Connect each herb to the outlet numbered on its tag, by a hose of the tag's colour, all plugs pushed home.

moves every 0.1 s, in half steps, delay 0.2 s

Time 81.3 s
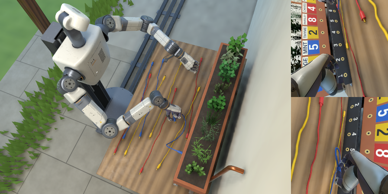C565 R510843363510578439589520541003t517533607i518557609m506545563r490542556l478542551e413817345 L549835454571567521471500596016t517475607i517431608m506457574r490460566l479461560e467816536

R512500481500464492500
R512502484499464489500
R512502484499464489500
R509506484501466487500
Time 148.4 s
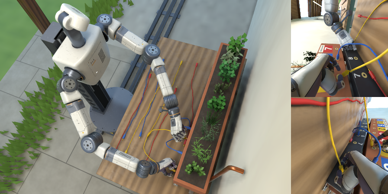C565 R505852288565560453546519587005t518534604i518563608m506545563r490543556l478542551e392809324 L520825331562566457540521589010t517471608i519438609m506454563r490457556l478458551e478789450

R470468519m500500506r500500502 L471468520m500500506l501501503
R466460523i500499500m500500505r500500502l501500502 L469462523m500500504r500500504l501502503
R469466523m500499504l500500502 L470466521m500500503r500500502l501501503
R482480514m500500502r500500502 L482480514r500500502l500500502
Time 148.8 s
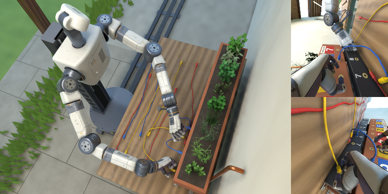C565 R501847291565560453546519587016t517525606i517569607m506544571r490541561l478539556e384808321 L517820333562565457540521589017t517476607i518431608m506456572r490460563l479461556e482787456

Rr500500502l500500502 Ll500500502
Rr500500502 Lr500500501
Rr500500502l501500501 Ll500500501
Rl501500501
